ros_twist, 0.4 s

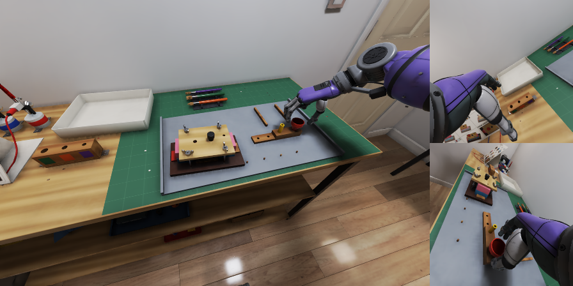R 513 -406 78, 2 3 -100, 50 86 3, 54, tips 15 12 124, 24 81 125, 6 81 126, -10 40 66. L 477 353 328, 0 0 -100, -100 0 0, 96, tips 15 12 123, 21 -106 124, 4 -106 125, -13 -107 122. Base. Head -14 48. Camera 178 -19 419, 65 -16 -74, -24 -97 0

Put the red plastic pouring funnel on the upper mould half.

right_twist: {linear: {x: 0.000, y: 0.000, z: -0.011}, angular: {x: 0.00, y: 0.00, z: 0.00}}
right_gripper: {position: 0.051}
right_thumb: {thumb_x: -0.001, thumb_y: 0.007, thumb_z: -0.001}
right_index: {index_x: 0.000, index_y: -0.008, index_z: 0.000}
right_middle: {middle_x: 0.000, middle_y: -0.008, middle_z: -0.001}
right_ring: {ring_x: 0.000, ring_y: 0.000, ring_z: 0.000}
left_twist: {linear: {x: 0.000, y: 0.000, z: 0.000}, angular: {x: 0.00, y: 0.00, z: 0.00}}
left_gripper: {position: 0.096}
left_thumb: {thumb_x: 0.000, thumb_y: 0.000, thumb_z: 0.000}
left_index: {index_x: 0.000, index_y: 0.000, index_z: 0.000}
left_middle: {middle_x: 0.000, middle_y: 0.000, middle_z: 0.000}
left_ring: {ring_x: 0.000, ring_y: 0.000, ring_z: 0.000}
cmd_vel: {linear: {x: 0.000, y: 0.000}, angular: {z: 0.000}}
head: {pan: 0.00, tilt: 0.00}
